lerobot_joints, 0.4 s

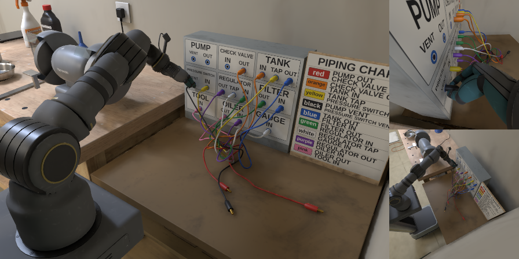R joints -7 67 48 52 88 -84 -5, 663 147 150, 72 0 -69, -21 -95 -22, 1, tips 9 32 102, 12 54 106, 6 38 52. Torso joints 544. Base. Camera -119 -444 550, 69 51 -51, 59 -81 -1
{"j1.pos": -7.0, "j2.pos": 67.1, "j3.pos": 47.9, "j4.pos": 51.6, "j5.pos": 88.5, "j6.pos": -84.4, "j7.pos": -5.1, "grip.pos": 2, "thumb_x.pos": 9.2, "thumb_y.pos": 32.0, "thumb_z.pos": 102.3, "index_x.pos": 12.5, "index_y.pos": 53.7, "index_z.pos": 106.4, "middle_x.pos": 5.7, "middle_y.pos": 38.0, "middle_z.pos": 52.2, "t1.pos": 543.9, "forward.pos": 0.0, "left.pos": 0.0, "turn_left.pos": 0.0}

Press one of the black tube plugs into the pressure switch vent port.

{"j1.pos": -7.2, "j2.pos": 67.4, "j3.pos": 47.8, "j4.pos": 50.9, "j5.pos": 88.3, "j6.pos": -84.2, "j7.pos": -5.4, "grip.pos": 12, "thumb_x.pos": 10.4, "thumb_y.pos": 23.9, "thumb_z.pos": 102.4, "index_x.pos": 12.5, "index_y.pos": 59.1, "index_z.pos": 105.3, "middle_x.pos": 5.7, "middle_y.pos": 38.0, "middle_z.pos": 53.2, "t1.pos": 543.9, "forward.pos": -0.1, "left.pos": 0.2, "turn_left.pos": 0.0}
